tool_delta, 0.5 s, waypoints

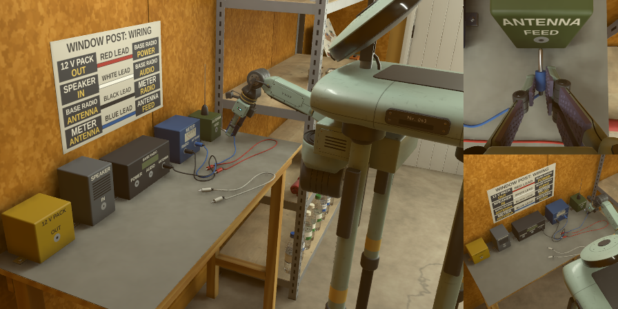R 15 635 1737, -39 90 18, 42 0 91, 14. Base. Camera 1531, 1 39 92, 100 -3 0

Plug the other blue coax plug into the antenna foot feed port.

R503500499501488500486 B500500500
